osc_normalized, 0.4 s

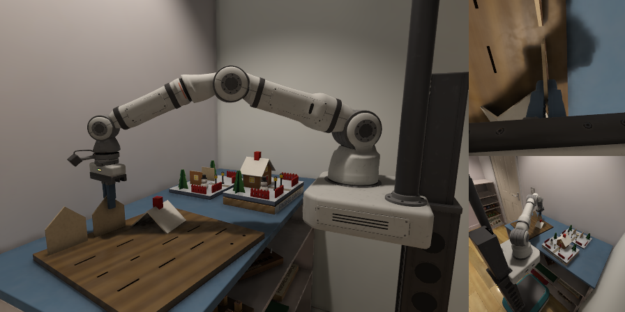R 680 392 101, 0 0 -100, 99 -14 0, 3. Base. Camera -17 958 387, 45 -88 -17, -89 -45 0

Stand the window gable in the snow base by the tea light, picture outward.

[0.013, -0.095, 0.265, 0.000, 0.000, 0.000, 1.00, 0.000, 0.000, 0.000]
